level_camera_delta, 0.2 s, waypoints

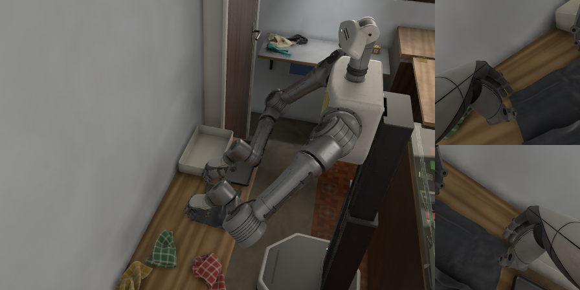R -3 1319 1246, -2 100 -7, -96 0 29, 34, tips 14 25 134, 25 75 135, 7 76 135, -11 76 131. L -62 1318 1059, 2 100 7, 96 0 -28, 33, tips 15 -26 134, 24 -75 135, 7 -76 135, -12 -76 132. Base. Camera 1371, 1 66 75, 100 -1 0

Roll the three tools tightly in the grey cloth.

R500500500500497500495t500506500i500497500m500499500r500499500 L500501500499504500498t500498500i500499500r500501500 B500500500
